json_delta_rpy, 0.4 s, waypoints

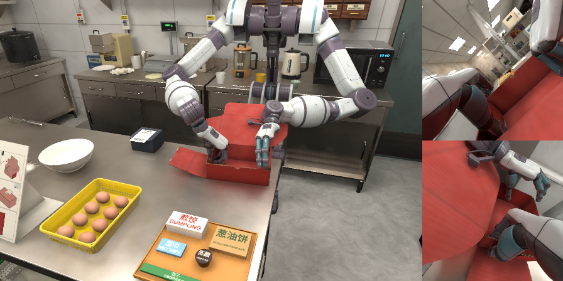R 710 -117 823, -14 -17 -98, 2 98 -18, 0, tips 19 45 153, 30 61 153, 6 66 152. L 758 103 875, 54 18 -82, -84 5 -54, 101, tips 26 2 155, 30 -119 155, 6 -121 154. Base. Camera 1638 207 1464, -82 -30 -49, -33 94 -2

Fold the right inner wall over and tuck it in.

{"right": {"position": {"x": -0.6, "y": -0.5, "z": -10.8}, "rotation": {"roll": -0.1, "pitch": 0.5, "yaw": -0.1}, "thumb": {"thumb_x": 4.7, "thumb_y": 21.7, "thumb_z": -7.3}, "index": {"index_x": -0.6, "index_y": -6.4, "index_z": -2.6}, "middle": {"middle_x": -0.2, "middle_y": -4.5, "middle_z": -1.2}}, "left": {"position": {"x": -4.1, "y": 2.9, "z": -1.9}, "rotation": {"roll": 1.2, "pitch": -4.7, "yaw": 1.4}, "grip": 0.49, "thumb": {"thumb_x": -3.5, "thumb_y": -28.4, "thumb_z": -0.8}, "index": {"index_x": -0.5, "index_y": 19.4, "index_z": 0.7}, "middle": {"middle_x": 0.0, "middle_y": 12.9, "middle_z": 0.0}}, "base": {"forward": -0.1, "left": 0.0, "turn_left": 0.0}}
